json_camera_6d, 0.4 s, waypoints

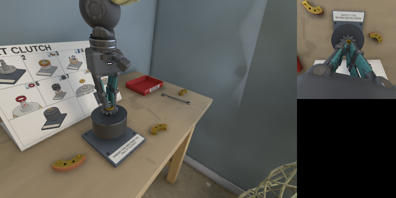R -127 -1 425, -9 85 51, -79 25 -56, 12. Camera 375, 10 -86 -50
{"arm": {"position": [-0.127, -0.001, 0.425], "rotation": [0.610, 0.455, -0.649, -0.787, 0.254, -0.562], "gripper": 0.012}}

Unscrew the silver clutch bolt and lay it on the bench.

{"arm": {"position": [-0.133, 0.003, 0.416], "rotation": [0.996, 0.081, 0.049, 0.001, 0.507, -0.862], "gripper": 0.009}}
